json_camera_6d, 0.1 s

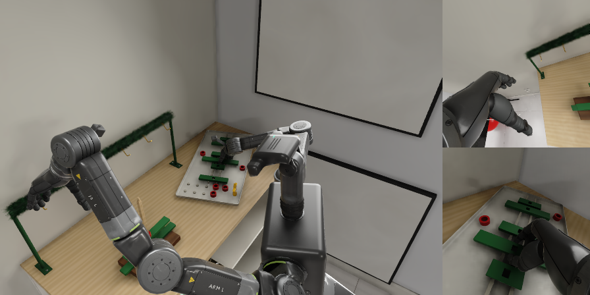R -5 64 1645, -40 69 60, 22 -56 80, 13, tips 15 27 124, 15 66 125, 7 44 66, -10 40 59, -21 40 53. L -387 137 772, 2 82 58, 98 11 -19, 96, tips 15 12 123, 21 -106 124, 4 -106 125, -13 -107 122, -28 -104 102. Base. Camera 1031, -2 -81 -58
{"right": {"position": [-0.005, 0.064, 1.645], "rotation": [-0.891, -0.448, -0.070, 0.221, -0.564, 0.795], "gripper": 0.013, "thumb": [0.015, 0.027, 0.124], "index": [0.015, 0.066, 0.125], "middle": [0.007, 0.044, 0.066], "ring": [-0.010, 0.040, 0.059], "little": [-0.021, 0.040, 0.053]}, "left": {"position": [-0.387, 0.137, 0.772], "rotation": [0.213, -0.567, 0.796, 0.977, 0.107, -0.185], "gripper": 0.096, "thumb": [0.015, 0.012, 0.123], "index": [0.021, -0.106, 0.124], "middle": [0.004, -0.106, 0.125], "ring": [-0.013, -0.107, 0.122], "little": [-0.028, -0.104, 0.102]}, "base": [0.000, 0.000, 0.000]}

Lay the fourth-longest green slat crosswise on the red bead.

{"right": {"position": [-0.006, 0.049, 1.631], "rotation": [-0.894, -0.441, -0.081, 0.208, -0.569, 0.796], "gripper": 0.000, "thumb": [0.017, 0.048, 0.117], "index": [0.018, 0.045, 0.118], "middle": [0.007, 0.044, 0.064], "ring": [-0.010, 0.041, 0.058], "little": [-0.021, 0.041, 0.052]}, "left": {"position": [-0.387, 0.137, 0.772], "rotation": [0.213, -0.567, 0.796, 0.977, 0.107, -0.185], "gripper": 0.096, "thumb": [0.015, 0.012, 0.123], "index": [0.021, -0.106, 0.124], "middle": [0.004, -0.106, 0.125], "ring": [-0.013, -0.107, 0.122], "little": [-0.028, -0.104, 0.102]}, "base": [0.000, 0.000, 0.000]}
